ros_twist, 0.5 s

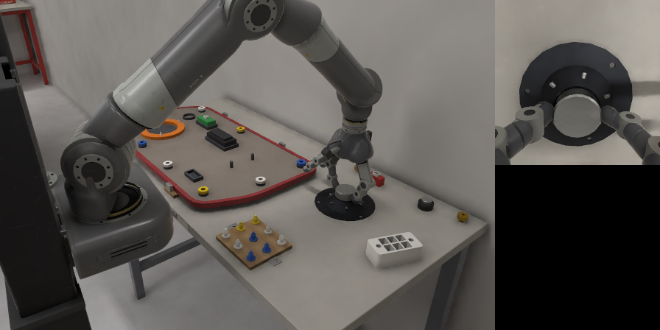R 649 -56 908, 0 3 -100, -7 100 3, 52, tips 0 -39 176, 30 124 157, 0 36 178, -30 121 160. Base. Camera -54 -757 1516, 43 76 -48, 86 -51 -2

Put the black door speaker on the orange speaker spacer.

twist: {linear: {x: -0.009, y: 0.025, z: 0.096}, angular: {x: 0.00, y: 0.00, z: 0.00}}
gripper: {position: 0.034}
thumb: {thumb_x: 0.000, thumb_y: 0.045, thumb_z: -0.020}
index: {index_x: 0.000, index_y: -0.024, index_z: 0.020}
middle: {middle_x: 0.000, middle_y: -0.066, middle_z: -0.037}
ring: {ring_x: 0.000, ring_y: -0.027, ring_z: 0.021}
cmd_vel: {linear: {x: 0.000, y: 0.000}, angular: {z: 0.000}}
